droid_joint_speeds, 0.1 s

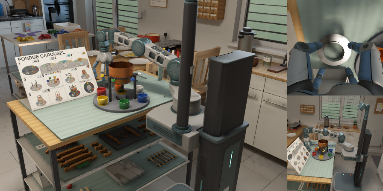R joints 33 -47 65 26 -13 90 -109, 716 50 87, -1 0 -100, -71 71 0, 107, tips 0 -63 157, 63 0 158, 0 63 158, -63 0 158. Torso joints 588. Base. Camera -762 990 673, 70 -60 -39, -65 -76 1

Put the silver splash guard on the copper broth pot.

[0.03, -0.01, 0.17, -0.16, -0.03, -0.02, 0.00, 0.33, 0.000, 0.000, 0.000, 0.000, 0.000, 0.000, 0.000, 0.000, 0.000, 0.000, 0.000, 0.000, 0.000, 0.000, 0.000, 0.00]
